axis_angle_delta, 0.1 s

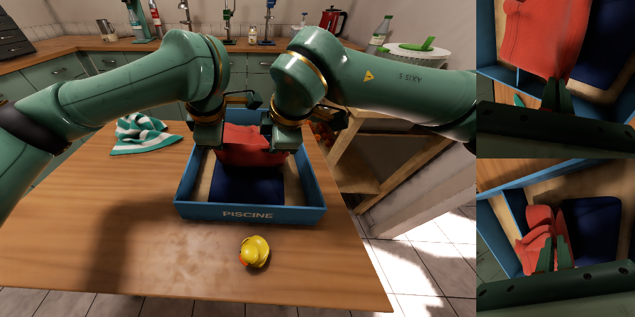R 532 -70 133, 35 1 -94, -94 -1 -35, 7. L 536 70 134, 36 -1 -93, -93 0 -36, 3. Base. Head 3 46. Camera 231 4 397, 70 4 -72, 5 -100 0

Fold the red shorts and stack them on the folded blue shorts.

right position: -1.7 0.0 -1.2; rotation: -0.05 1.00 -0.01 1.7; gripper: 0.4
left position: -1.7 0.0 -1.1; rotation: -0.02 1.00 0.01 2.1; gripper: 0.0
